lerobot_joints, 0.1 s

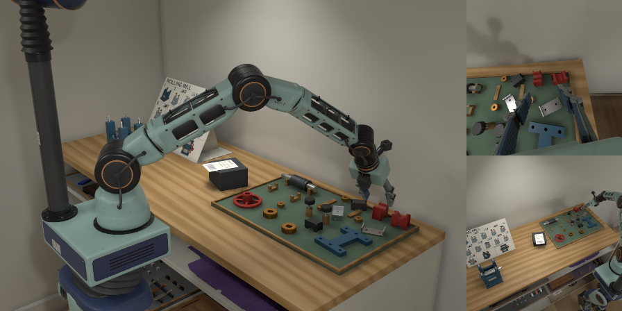R joints 33 55 10 70 32 32 -67, 741 -242 124, 57 16 -80, 25 -97 -1, 65. Torso joints 422. Base. Camera -525 -1116 830, 59 72 -36, 77 -63 -1
{"j1.pos": 33.2, "j2.pos": 54.7, "j3.pos": 10.2, "j4.pos": 70.2, "j5.pos": 31.9, "j6.pos": 32.5, "j7.pos": -67.1, "grip.pos": 47, "t1.pos": 421.7, "forward.pos": 0.0, "left.pos": 0.0, "turn_left.pos": 0.0}

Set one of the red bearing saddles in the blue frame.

{"j1.pos": 36.1, "j2.pos": 59.6, "j3.pos": 11.7, "j4.pos": 62.6, "j5.pos": 31.8, "j6.pos": 35.1, "j7.pos": -70.0, "grip.pos": 47, "t1.pos": 421.8, "forward.pos": -0.1, "left.pos": 0.0, "turn_left.pos": 0.0}
